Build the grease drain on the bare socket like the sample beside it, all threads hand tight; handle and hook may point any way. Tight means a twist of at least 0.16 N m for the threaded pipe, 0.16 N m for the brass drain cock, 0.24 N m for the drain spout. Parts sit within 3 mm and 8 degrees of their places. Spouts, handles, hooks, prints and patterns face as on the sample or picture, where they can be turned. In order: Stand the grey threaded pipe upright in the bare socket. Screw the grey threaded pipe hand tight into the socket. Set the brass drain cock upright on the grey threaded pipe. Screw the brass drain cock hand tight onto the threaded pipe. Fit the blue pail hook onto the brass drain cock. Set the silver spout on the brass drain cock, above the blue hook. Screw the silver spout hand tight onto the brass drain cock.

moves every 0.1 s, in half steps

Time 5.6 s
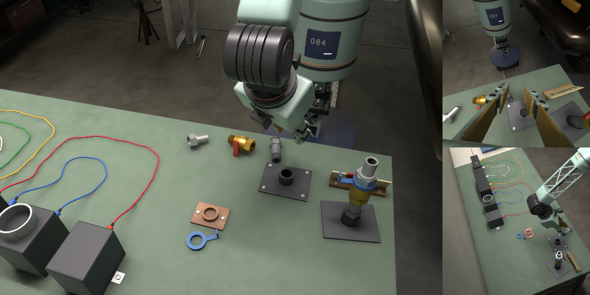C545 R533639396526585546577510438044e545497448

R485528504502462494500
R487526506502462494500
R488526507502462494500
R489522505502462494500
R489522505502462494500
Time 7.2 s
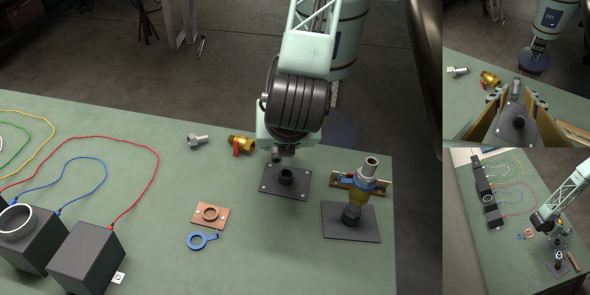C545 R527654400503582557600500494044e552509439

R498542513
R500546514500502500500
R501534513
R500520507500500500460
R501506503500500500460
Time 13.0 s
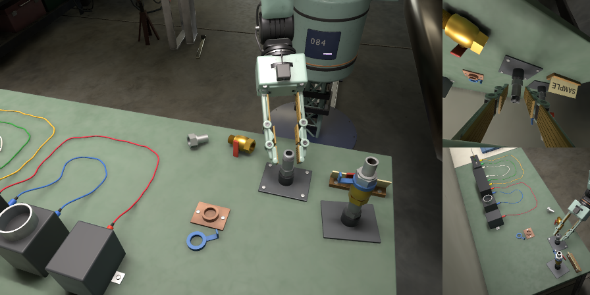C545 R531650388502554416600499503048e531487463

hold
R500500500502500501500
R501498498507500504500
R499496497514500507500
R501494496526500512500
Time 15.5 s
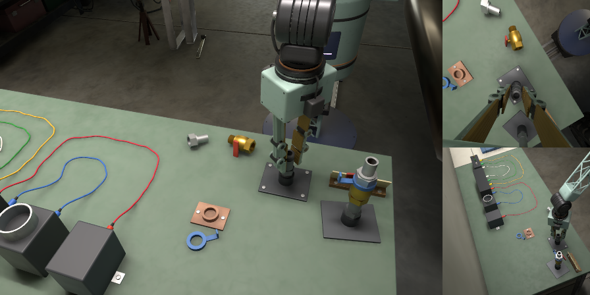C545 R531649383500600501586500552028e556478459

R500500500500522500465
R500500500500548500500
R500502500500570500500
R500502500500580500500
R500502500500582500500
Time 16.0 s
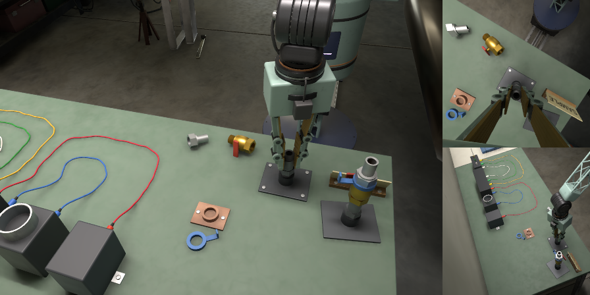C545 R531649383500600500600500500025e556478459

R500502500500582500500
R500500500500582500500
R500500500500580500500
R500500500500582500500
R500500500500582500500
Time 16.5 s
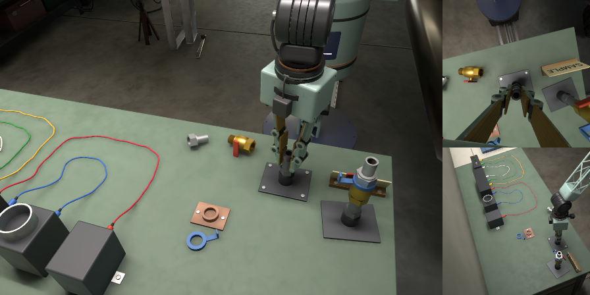C545 R531649383500600500573500432025e556478459

R500500500500582500500
R500500500500580500500
R500500500500580500500
R500500500500582500500
R500500500500582500500
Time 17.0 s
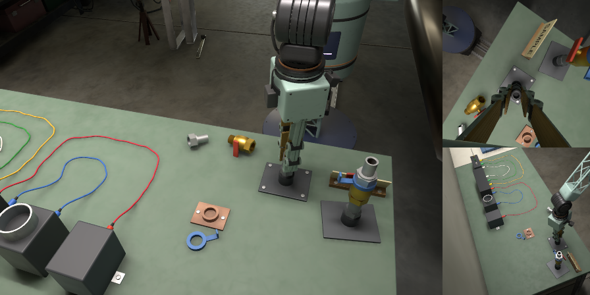C545 R531649383500600500507500400025e556477459

R500500500500582500500
R500500500500582500500
R500500500500580500500
R500500500500580500500
R500502500500582500500
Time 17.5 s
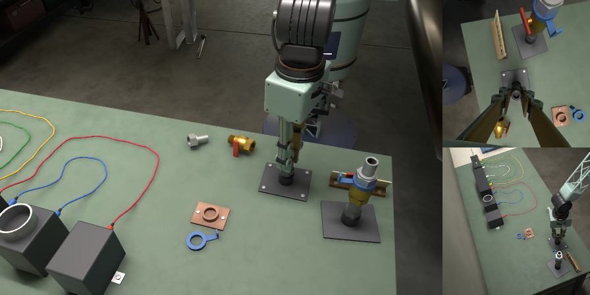C545 R531649384500600500437500423025e556477459

R500502500500582500500
R500502500500582500500
R500502500500582500500
R500502500500582500500
R500502500500580500500
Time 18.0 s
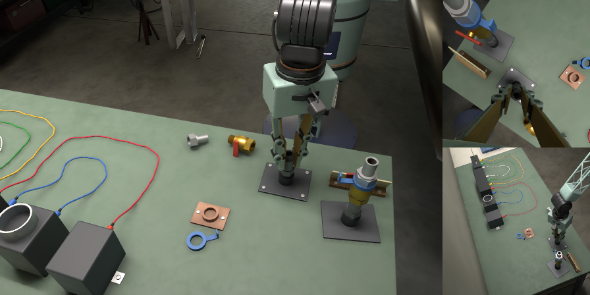C545 R531649384500600500401500487025e556478459

R500502500500572500510
R500500500500544500500
R500500500500516500500
hold
hold
hold
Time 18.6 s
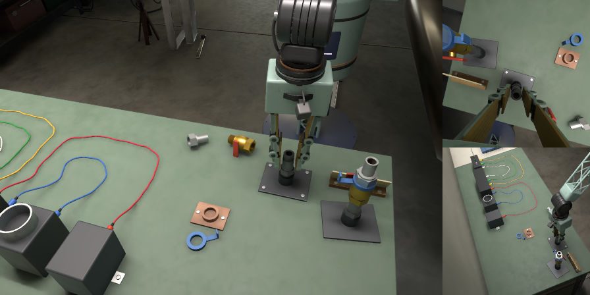C545 R531649384500600500401500515036e556478459

R500500500500466500500
R500500500500432500500
R500500500500418500500
R500500500500418500500
R498500499500418500500
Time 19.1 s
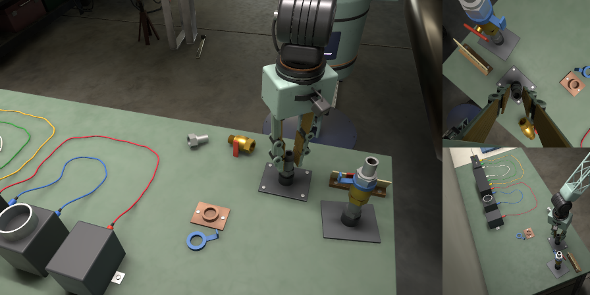C545 R531649384500600500408500462036e556477459

R498500499500418500500
R500500500500418500500
R502500501500418500500
R500500500500418500500
R500500500500416500500
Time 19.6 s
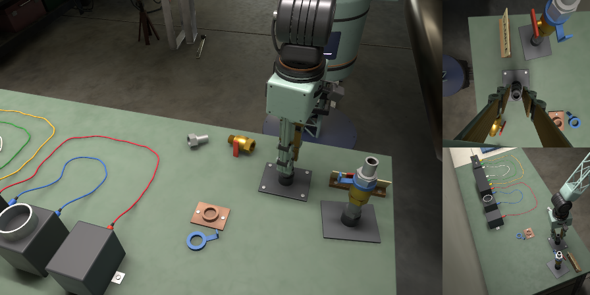C545 R531649384500600500460500408036e556477459

R500500500500418500500
R500500500500418500500
R500500500500418500500
R500500500502418501500
R500500500502418501500
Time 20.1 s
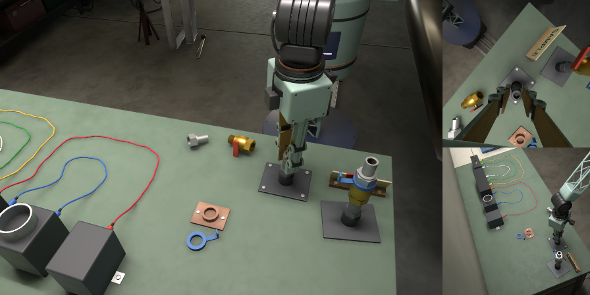C545 R531649384500600500534500406036e556478459

R501502498500418500500
R500502500500418500500
R500500500500418500500
R500500500500418500500
R500500500500418500500
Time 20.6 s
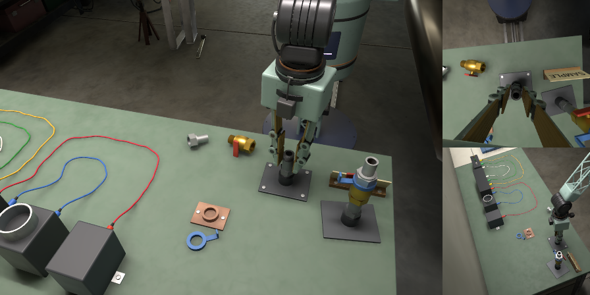C545 R531649383500600500589500455036e556478459

R500500500500418500500
R500500500500418500500
R500500500500418500500
R500500500500418500500
R500500500500418500500
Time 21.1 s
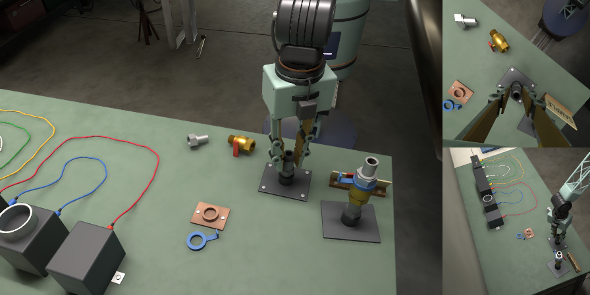C545 R531649383500600500596500529036e556478459

R500500500500418500500
R500500500500418500500
R500500500500418500500
R500500500500416500500
R500500500500418500500
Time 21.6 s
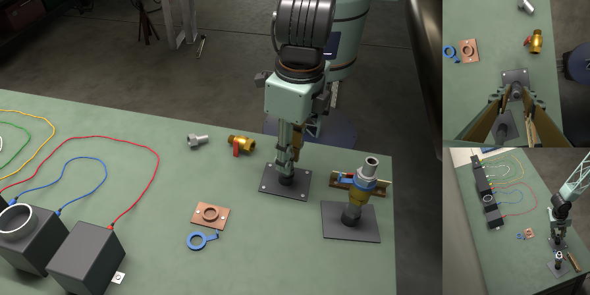C545 R531649383500600500548500587036e556478459

R500500500500418500500
R500500500500418500500
R500500500500418500500
R500500500500418500500
R500500500500422500464
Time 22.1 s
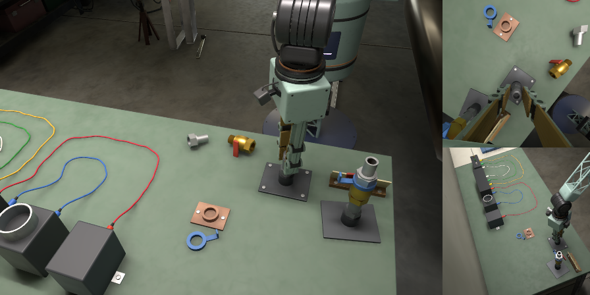C545 R531649383500600500475500597036e556478459

R500500500500444500500
R500500500500474500500
R500500500500500500500
R500500500500516500500
R500500500500542500500
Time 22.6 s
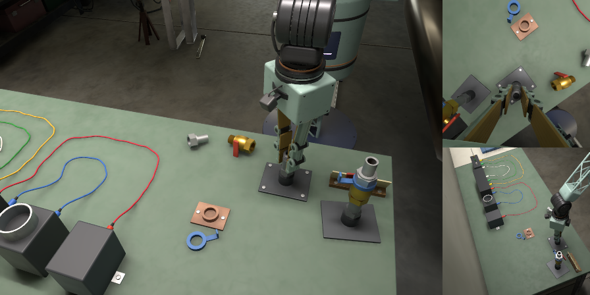C545 R531649383500600500455500590025e556478459

R500500500500566500500
R500500500500580500500
R500500500500582500500
R500500500500582500500
R500500500500582500500
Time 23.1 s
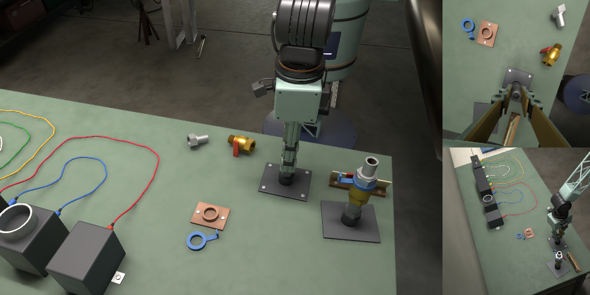C545 R531649383500600500523500597025e556478459

R500500500500582500500
R501500498500582500500
R501500498500580500500
R501500498500580500500
R500500500500582500500
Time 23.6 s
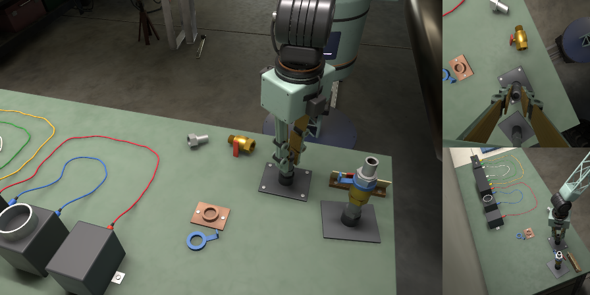C545 R531650384500600500583500556025e556478459

R500500500500582500500
R501500498500582500500
R501500498500582500500
R501500498500582500500
R498500499500582500500
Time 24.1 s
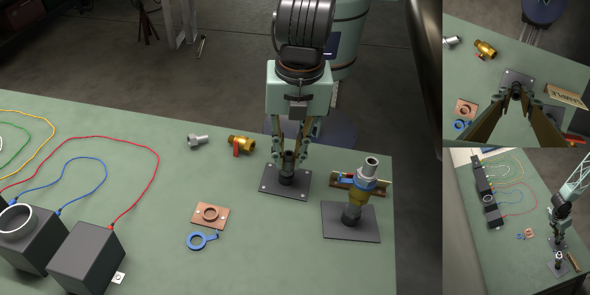C545 R531650384500600500599500483025e556478459

R498500499500582500500
R498500499500580500500
R501500498500580500500
R501500498500582500500
R498500499500582500500
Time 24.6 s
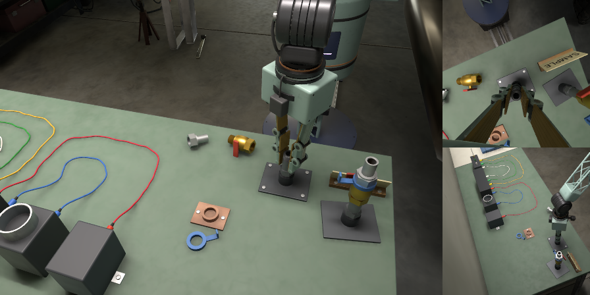C545 R531650384500600500560500420025e556478459

R498500499500582500500
R498500499500582500500
R498500499500582500500
R498500499500582500500
R498500499500582500500
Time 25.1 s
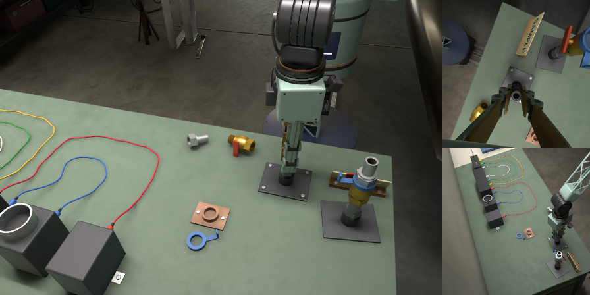C545 R531650383500600500489500401025e556478459

R498500499500580500500
R500500500500580500500
R500500500500582500500
R500500500500582500500
R498500499500582500500
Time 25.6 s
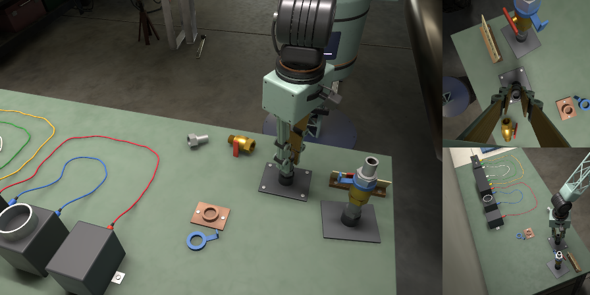C545 R531650383500600500424500435025e556478459

R500500500500582500500
R500500500500582500500
R500500500500582500500
R500500500500580500510
R500500500500554500500
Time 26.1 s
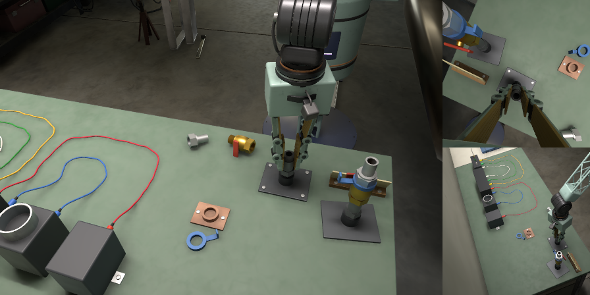C545 R531650383500600500400500505026e556478459

R500500500500522500500
hold
hold
hold
R500500500500466500500
R500500500500432500500
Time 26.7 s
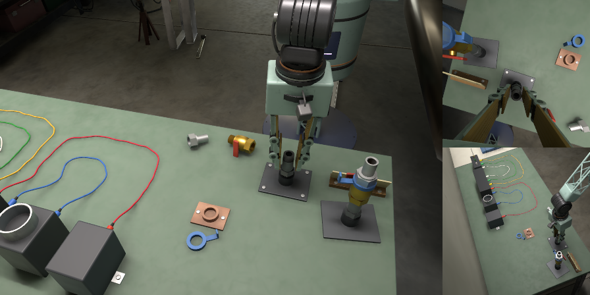C545 R531650383500600500400500506036e556478459

R500500500500416500500
R500500500500416500500
R500500500500416500500
R500500500500416500500
R500500500500416500500
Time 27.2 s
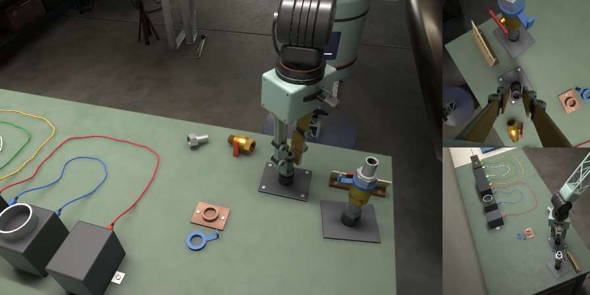C545 R531650383500600500425500434036e556478459

R500500500500418500500
R500500500500418500500
R500500500500416500500
R500500500500416500500
R500500500500418500500
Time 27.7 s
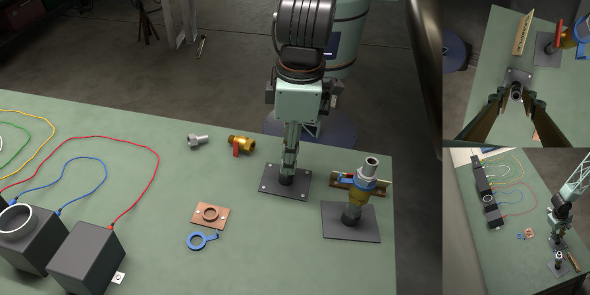C545 R531650383500600500492500400036e556478459

R500500500500418500500
R500500500500418500500
R499500502500418500500
R499500502500416500500
R500500500502416501500
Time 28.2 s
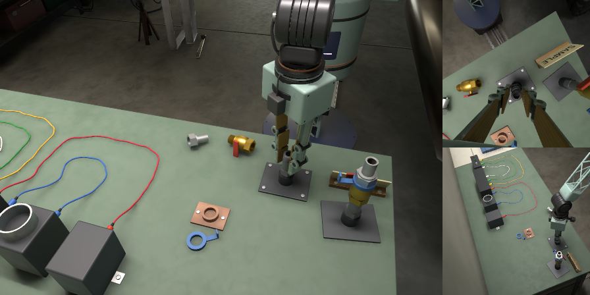C545 R531650384500600500563500422036e556478459

R501500498502416501500
R501500498500418500500
R499500502500418500500
R499500502500418500500
R500500500500416500500
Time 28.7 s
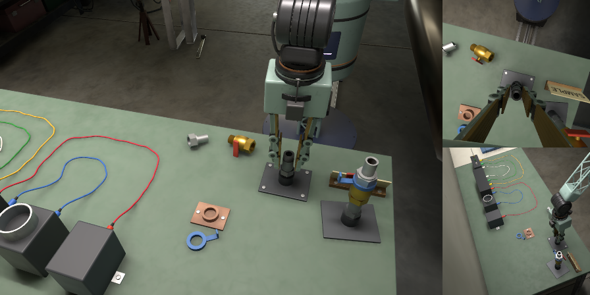C545 R531650384500600500599500488036e556478459

R500500500500416500500
R500500500500416500500
R500500500500418500500
R500500500500418500500
R500500500500416500500
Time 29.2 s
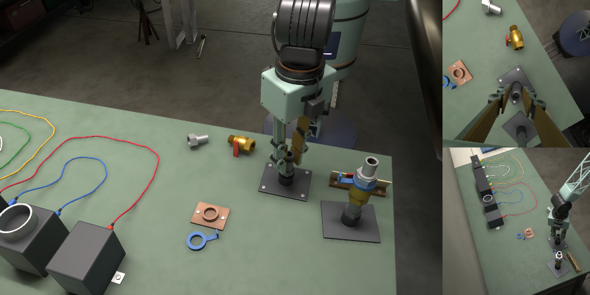C545 R531650384500600500580500561036e556478459

R500500500500416500500
R500500500500418500500
R500500500500418500500
R500500500500418500500
R500500500500416500500
